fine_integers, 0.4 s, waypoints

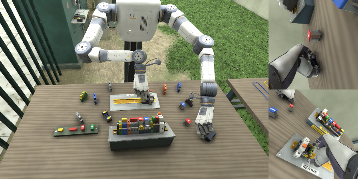R 592 -16 54, 0 1 -100, 100 1 0, 35, tips 15 12 124, 15 81 125, 6 43 74, -10 40 65, -22 40 58. L 830 284 15, 58 39 -72, -56 83 -1, 38, tips 14 -10 124, 15 -81 125, 6 -44 73, -10 -40 64, -21 -39 58. Base. Camera 1140 -158 693, -68 11 -72, 10 99 5
59154,-1625,5351,-22004,-22295,-156,3502,1492,1221,12400,1534,8108,12529,636,4337,7404,-991,4045,6549,-2202,3970,5815,82965,28383,1502,-7052,22848,2768,3756,1434,-961,12395,1506,-8065,12497,607,-4370,7279,-951,-4037,6442,-2117,-3892,5821,0,0,0

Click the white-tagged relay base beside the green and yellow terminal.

59253,-1576,5428,-22003,-22295,-153,3522,1501,1231,12402,1533,8094,12530,638,4339,7416,-996,4025,6538,-2143,3870,5982,82965,28383,2702,-7054,22849,2768,3570,1522,-1004,12400,1441,-7973,12492,604,-4365,7332,-957,-4045,6429,-2150,-3883,5971,1,3,-5
